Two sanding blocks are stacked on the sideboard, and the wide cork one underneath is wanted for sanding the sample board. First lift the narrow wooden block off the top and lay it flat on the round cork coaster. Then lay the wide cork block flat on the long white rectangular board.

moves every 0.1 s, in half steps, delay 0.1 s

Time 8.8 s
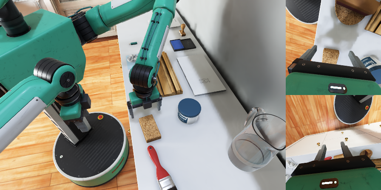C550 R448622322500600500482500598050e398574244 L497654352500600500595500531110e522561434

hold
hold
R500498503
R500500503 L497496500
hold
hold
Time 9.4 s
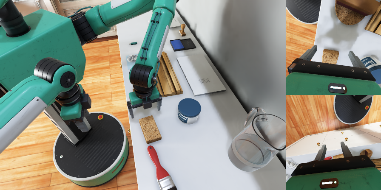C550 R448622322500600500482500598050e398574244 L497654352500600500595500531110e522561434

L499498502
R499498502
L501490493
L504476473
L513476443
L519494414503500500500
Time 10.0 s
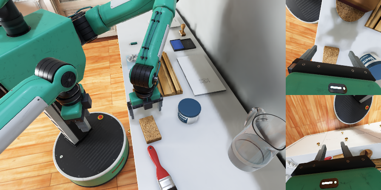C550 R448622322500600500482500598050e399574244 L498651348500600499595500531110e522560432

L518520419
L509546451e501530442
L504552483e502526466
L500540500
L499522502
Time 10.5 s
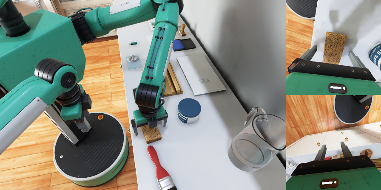C550 R448622322500600500482500598050e399574244 L502659334500600501595500531110e522565417

hold
L499500502
hold
L499498502500500500460
L499498502500500500460
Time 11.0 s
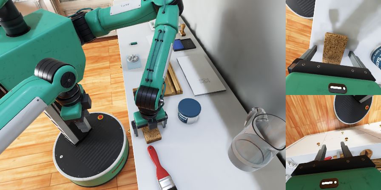C550 R448622322500600500482500598050e398574244 L502661334500600501595500531110e522567416

L499498502500500500460
L499498502500500500468
hold
hold
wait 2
L499470502
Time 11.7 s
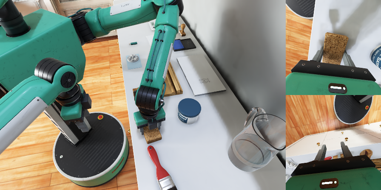C550 R448622322500600500482500598050e399574244 L502661334500600501595500531061e522567416

L500438503
L510412513e494460536
L518402528500502500500e492456551
L535412549500504500500e496464571
L551432567500504500500
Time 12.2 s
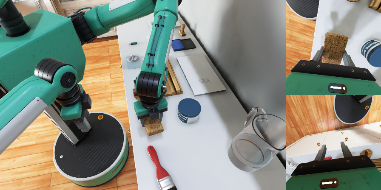C550 R448622322500600500482500598050e399574244 L503648336500600501595500531061e520559423

L563458580500504500500
L568480587500504500500e502512595
L569494590e499516592
L569498590500502500500e496522590
L569498590500504500500e493526587
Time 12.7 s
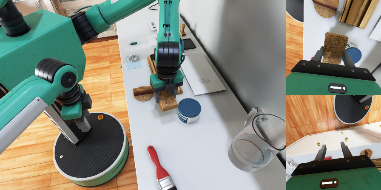C550 R448622322500600500482500598050e398574244 L520635358500600500596500527061e520559449

L569498590501504498500e490526582
L569500590501504498500e487526579
L568498587e484526573
L569498590500504500500e484528564
L569498590e482526560
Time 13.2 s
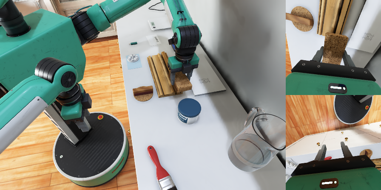C550 R448622322500600500482500598050e399574244 L538635382500600500597500524061e516566471

L567498589501504498500e483538559
L568498587501504498500e486542548
L568506587
L567514586500502500500
L557536578501504498500
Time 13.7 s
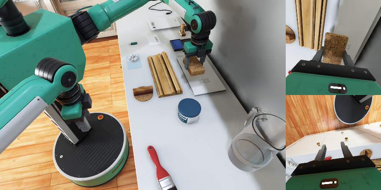C550 R448622322500600500482500598050e399574244 L555636403500600499598500521061e511575487

L551558567
L533574545501502498500
L518578525498504499500e504518498
L505562509e504518498
L500538503e505520497
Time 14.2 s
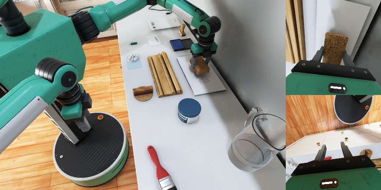C550 R448622322500600500482500598050e398574244 L568652421499600500598501518061e509583492

L496522499
L497514500
hold
hold
hold
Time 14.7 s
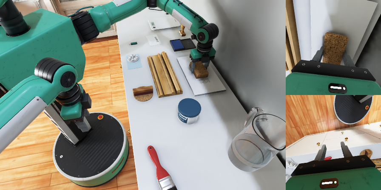C550 R448622322500600500482500598050e398574244 L569658421500600500598500518061e510585492

hold
L497502500500500500529
hold
hold
L496496499
L494490498
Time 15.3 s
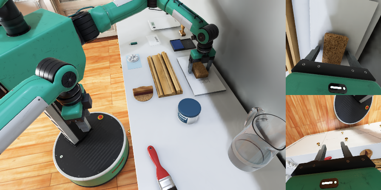C550 R448622322500600500482500598050e399574244 L569659421500600500598500518090e510585492

L496466499
L497440500
L496412499
L488394498
L474388500e490478510
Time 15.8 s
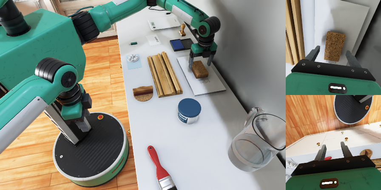C550 R448622322500600500482500598050e398574244 L568648421500600500598500518090e508584493

L458398504e486478514
L445428507
L442460507
L462484502
L484494500
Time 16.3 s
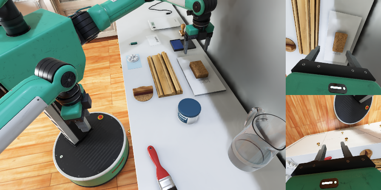C550 R448622322500600500482500598050e398574244 L558626422501600500598499518090e504581499

hold
hold
hold
hold
L496498499
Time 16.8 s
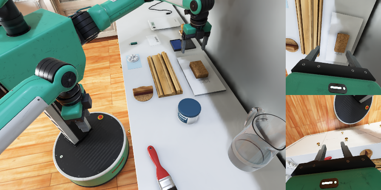C550 R448622322500600500482500598050e398574244 L556626422500600500598500518090e503581499

hold
hold
hold
hold
hold
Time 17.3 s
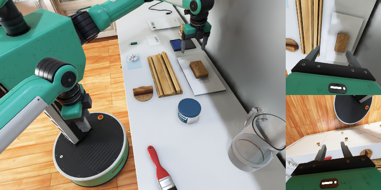C550 R448622322500600500482500598050e398574244 L556626422500600500598500518090e503581499

done
